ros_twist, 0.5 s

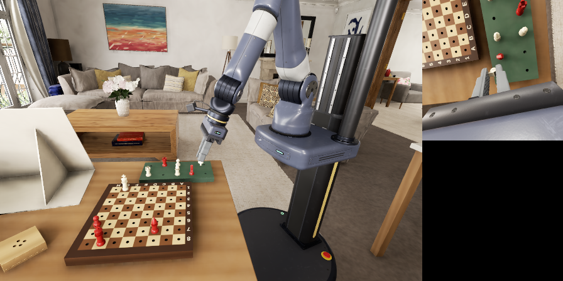R 462 42 876, 34 -7 -94, -20 -98 0, 15. Base. Camera 683 601 1182, -38 -84 -39, -92 40 4

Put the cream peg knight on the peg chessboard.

twist: {linear: {x: 0.125, y: 0.055, z: 0.018}, angular: {x: -0.01, y: 0.01, z: 0.71}}
gripper: {position: 0.000}
cmd_vel: {linear: {x: 0.000, y: 0.000}, angular: {z: 0.000}}
